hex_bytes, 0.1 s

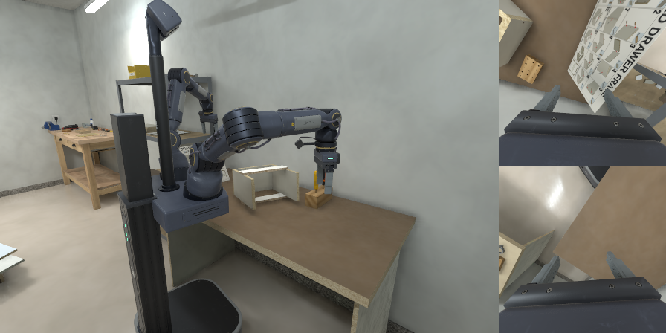R 249 302 813, 1 100 -3, 0 3 100, 90. L -265 239 1682, 4 99 13, -90 -2 44, 84. Base. Camera 597, 0 27 96, 100 1 0

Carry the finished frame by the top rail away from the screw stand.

85F95D7FA8097FA7C62F18008008008008008003BC800800800
